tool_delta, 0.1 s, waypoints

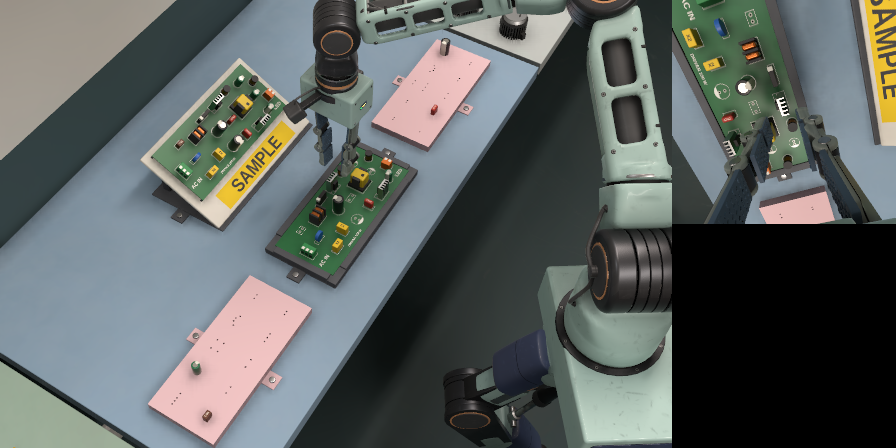R 1 1074 912, 0 100 0, -83 0 56, 30. Base. Camera 1158, 0 81 59, 100 0 0

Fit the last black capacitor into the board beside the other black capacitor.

R481500492500500509500 B500500500
